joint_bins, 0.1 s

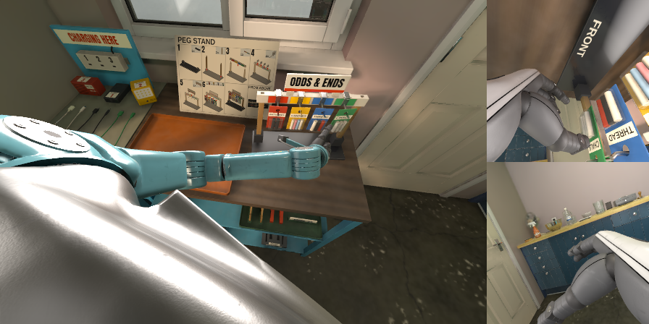R joints -53 13 28 109 40 23 62, 233 -493 100, 93 16 -34, 25 -93 25, 96, tips 15 -12 123, 21 106 124, 4 106 125. L joints 36 17 -54 96 -11 -61 -107, 594 83 149, 100 5 8, -9 27 96, 40, tips 15 -9 124, 15 -85 126, 6 -43 74. Torso joints 358. Base. Head 38 55. Camera 108 44 602, 45 35 -82, 62 -79 0

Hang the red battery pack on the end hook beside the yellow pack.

128 128 128 128 128 128 128 255 128 128 128 128 128 128 128 128 128 134 125 122 120 129 126 119 108 128 128 128 128 128 128 128 128 128 128 128 128 128 128 128
